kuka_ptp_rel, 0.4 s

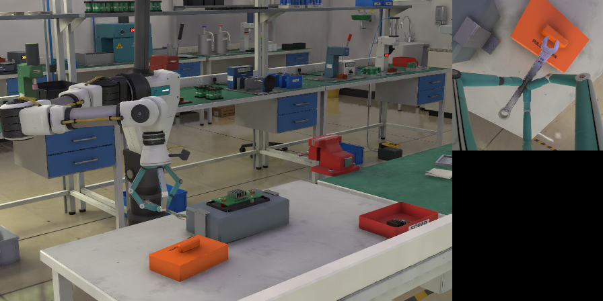R joints 91 75 -80 109 -96 90 -61, 493 -358 96, 13 -5 -99, 8 -100 6, 8, tips 0 -17 167, 2 4 166, -8 4 164. Torso joints 281. Base. Camera 1727 -1413 671, -67 71 -23, 73 68 -1

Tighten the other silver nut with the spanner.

PTP_REL {A1 -7.41, A2 7.30, A3 -2.43, A4 5.42, A5 -6.62, A6 -18.82, A7 0.42}
GRIP(0.0)
